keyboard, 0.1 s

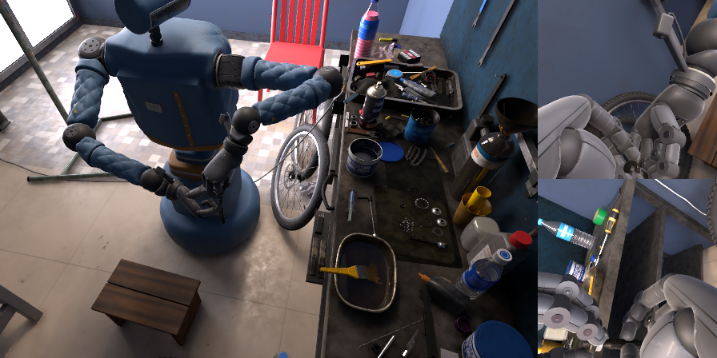R -136 791 592, 97 -4 23, 23 44 -87, 0, tips 17 36 107, 24 52 109, 6 45 63, -14 43 56. L -142 743 594, -1 100 0, 69 0 73, 11, tips 17 -32 124, 25 -60 125, 6 -58 124, -13 -41 61. Camera 876, 0 76 65, 100 0 0

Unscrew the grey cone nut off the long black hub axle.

L> q8 x2 thumb 0 1 0 ring 0 0 1
